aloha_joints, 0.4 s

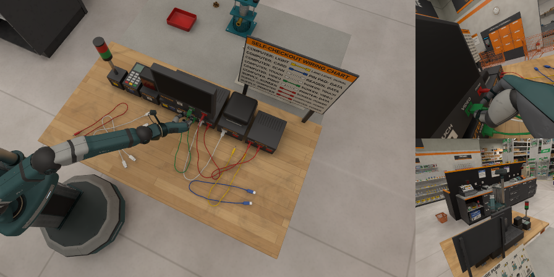R joints -51 59 58 -5 73, 573 695 991, -2 89 -45, 100 2 0, 6, tips 17 32 124, 15 61 125, 7 45 63. Torso joints 570. Base. Camera 880 264 2088, -15 31 -94, 91 43 0
[-0.892, 1.027, 1.004, -0.092, 1.274, 0.07, 0.017, 0.032, 0.124, 0.015, 0.061, 0.125, 0.007, 0.045, 0.063, 0.570, 0.000, 0.000, 0.000]

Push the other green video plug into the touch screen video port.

[-0.894, 1.045, 0.975, -0.081, 1.275, 0.00, 0.018, 0.044, 0.120, 0.018, 0.049, 0.121, 0.006, 0.044, 0.062, 0.570, 0.000, 0.000, 0.000]
